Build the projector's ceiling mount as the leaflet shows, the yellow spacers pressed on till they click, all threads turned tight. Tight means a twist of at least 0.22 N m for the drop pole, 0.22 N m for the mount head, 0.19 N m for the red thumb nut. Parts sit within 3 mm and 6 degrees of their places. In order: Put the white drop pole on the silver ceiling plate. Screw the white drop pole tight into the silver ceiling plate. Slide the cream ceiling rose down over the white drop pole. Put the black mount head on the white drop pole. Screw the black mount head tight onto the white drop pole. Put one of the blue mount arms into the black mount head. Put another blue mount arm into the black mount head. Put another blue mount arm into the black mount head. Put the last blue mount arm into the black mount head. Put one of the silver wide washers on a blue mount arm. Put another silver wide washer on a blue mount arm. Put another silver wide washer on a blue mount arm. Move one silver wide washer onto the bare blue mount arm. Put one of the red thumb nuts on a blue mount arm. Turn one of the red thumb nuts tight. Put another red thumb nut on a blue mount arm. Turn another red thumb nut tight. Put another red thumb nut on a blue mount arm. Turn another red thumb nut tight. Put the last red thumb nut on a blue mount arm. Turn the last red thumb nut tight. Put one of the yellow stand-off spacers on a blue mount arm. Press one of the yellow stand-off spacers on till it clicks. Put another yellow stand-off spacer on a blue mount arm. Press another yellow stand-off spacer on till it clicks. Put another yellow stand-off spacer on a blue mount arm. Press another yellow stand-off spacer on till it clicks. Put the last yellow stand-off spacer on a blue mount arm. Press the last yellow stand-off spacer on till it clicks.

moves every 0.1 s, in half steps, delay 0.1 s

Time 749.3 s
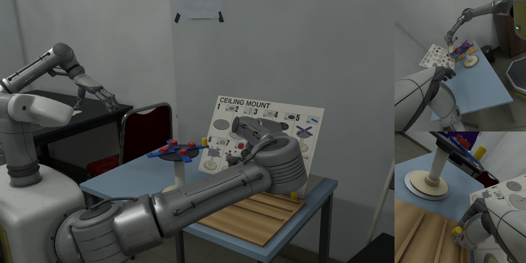C518 R529645547500600500440500580004t516536634i518563635m507548572r489544564e541583442 L398594608500600500407500537104t506535618i525364618m507363618r488362614e314577570

R498478498t501517494m500500497e495490506
R496458496t501517494m500500497r500501498e494480503
R488430495t501516494m500501497e490468501
R480406494t501516495r499501499e486456499
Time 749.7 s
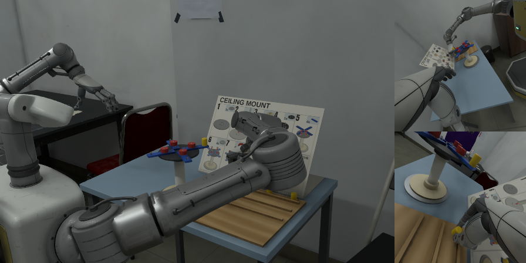C518 R528639547500600500440500580004t516536634i518563635m507548569r489545561e540581442 L398594608500600500407500537104t506535618i525364618m507363618r488362614e314578570

R470388493t501516495r499501499e484452499
R464382493t501516495e480448500
R461380491t501516495e478448502
R455382490t501517495e476448502
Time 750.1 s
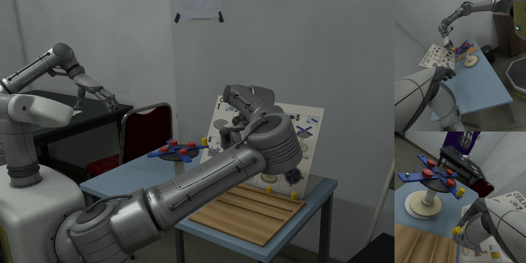C518 R522617546500600501440500580004t516536634i518563635m507549568r488546560e537570440 L398594608500600500407500537104t506535618i525364618m507363618r488362614e315578570

R441390489t501517495e474448500
R427400486502500502500t502517495e474448500
R409420484t502516495e474452496
R393442481t502516494e474456496
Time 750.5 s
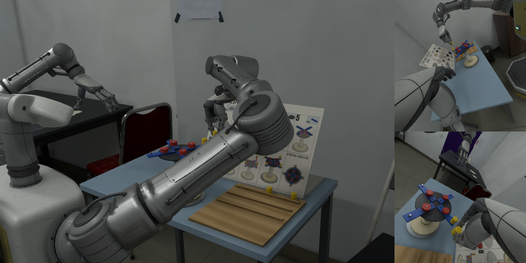C518 R509595544500600501440499580004t516536634i518563635m507549568r488546560e532559439 L398594608500600500407500537104t506535618i525364618m507363618r488362614e315578570

R383474480t502516494e476464498
R379498479t502516495e478468500
R381520480t502516495e480474504
R383530480t502516495e479474508
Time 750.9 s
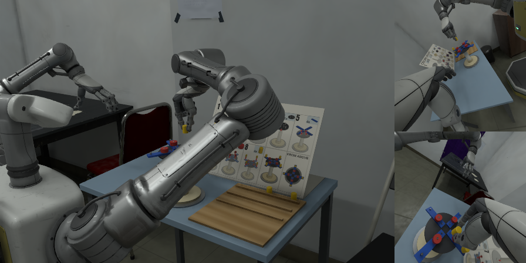C518 R485591541500600501440499580004t516536634i518563635m507549568r488546560e526550438 L398594608500600500407500537104t506535618i525364618m507363618r488362614e315578570

R391536480t502517495e477476512
R405536482502500502500t502517495e477478516
R431532486t502516495e485486515
R459526490t502516495e491494513
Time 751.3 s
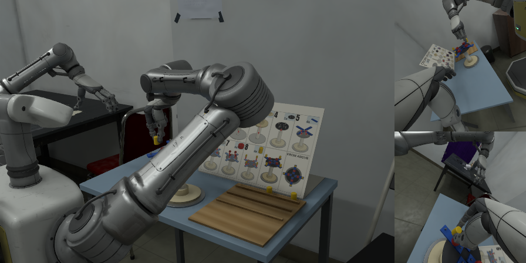C518 R463598538500600501440499580004t516536634i518563635m507549568r488546560e521544439 L398594608500600500407500537104t506535618i525364618m507363618r488362614e315578570

R482516494t502516495e497500510
Rt502516495e499504506
Rt502516495
Rt502516495
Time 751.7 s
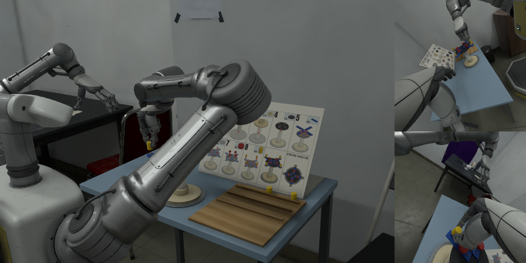C518 R460601537499600502440498580004t516536634i518563635m507549568r488546560e520543441 L398594608500600500407500537104t506535618i525364618m507363618r488362614e315578570

Rt502516495
Rt502516495
Rt502516494
Rt502517494
Rt502516495
hold
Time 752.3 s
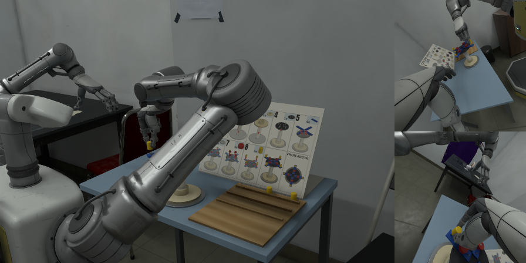C518 R460601537499600502440498580004t516536634i518563635m507549568r488546560e520543440 L398594608500600500407500537104t506535618i525364618m507363618r488362614e315578570

hold
R500502496
R500504498
R500506498498500500500
R500508498
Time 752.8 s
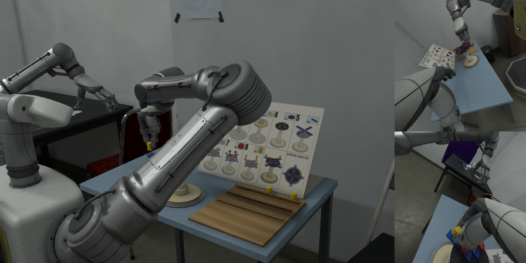C518 R460602537499600502440498580004t516536634i518563635m507549568r488546560e520543441 L398594608500600500407500537104t506535618i525364618m507363618r488362614e315578570

R500508498498500500500
R500508496
R500506496
R500506496
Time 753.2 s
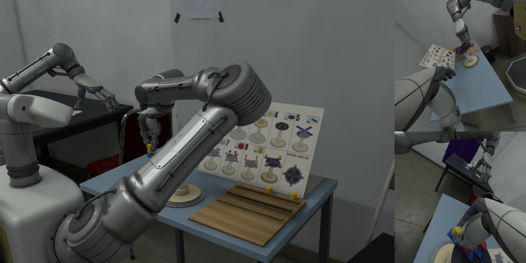C518 R460604537499600500440499580004t516536634i518563635m507549568r488546560e520544442 L398594608500600500407500537104t506535618i525364618m507363618r488362614e315578570

R500506498
R500508498
R500506498
hold
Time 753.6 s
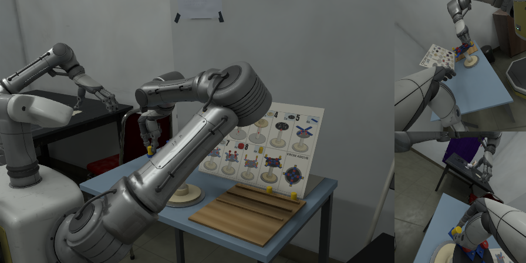C518 R460605537499600500440499580004t516536634i518563635m507549568r488546560e520544442 L398594608500600500407500537104t506535618i525364618m507363618r488362614e315578570

hold
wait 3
R500498496t501509498i501492498
R500496496t500499500i500499500
Ri500501500
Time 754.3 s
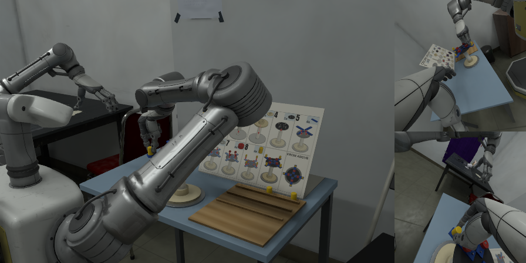C518 R460605537499600500440499580005t516535634i517564636m507549568r488546560e520544442 L398594608500600500407500537104t506535618i525364618m507363618r488362614e315578570

hold
R498492498t500500499
R498484496500500498500t500499500i500501500
R498474496t499495500i499505500m500500501r500500501
